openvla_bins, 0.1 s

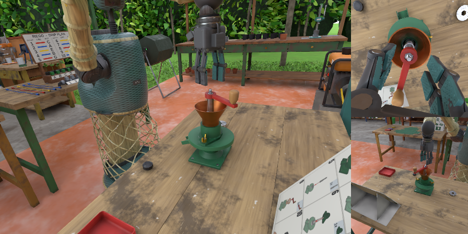R 110 -127 636, 8 91 41, 87 -26 41, 56. Base. Camera 453, -8 -91 -41

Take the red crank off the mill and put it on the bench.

128 131 129 128 127 128 127 128 128 128
